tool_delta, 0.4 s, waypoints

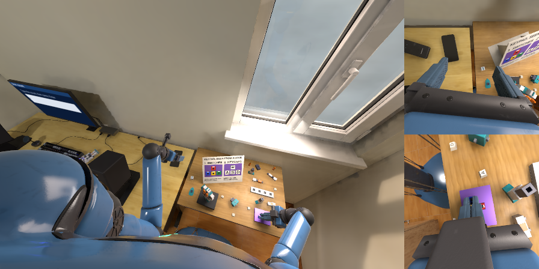R 357 916 149, -55 82 13, 29 4 96, 6. L -159 672 422, 25 85 46, 88 1 -48, 94. Base. Camera 1711, 0 76 65, 100 0 0

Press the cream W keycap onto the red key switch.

R502500498500500500512 L500500500 B500500500
